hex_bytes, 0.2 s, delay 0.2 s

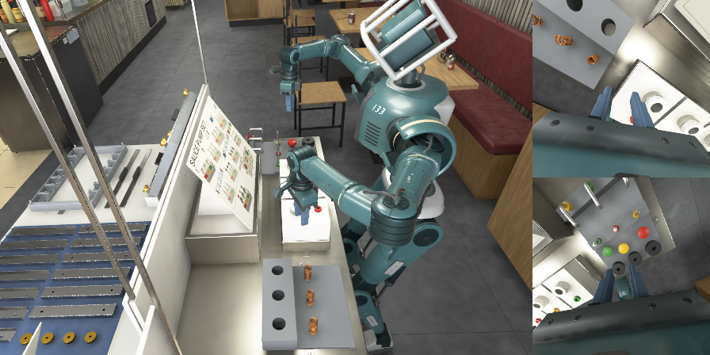R 61 650 1311, 0 100 0, 35 0 94, 27. L 62 729 749, 0 100 0, -35 0 94, 34. Base. Camera 913, -4 61 79, 100 6 0

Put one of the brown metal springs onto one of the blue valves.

800800800800800800C0D8506939868107F484BB17800800800
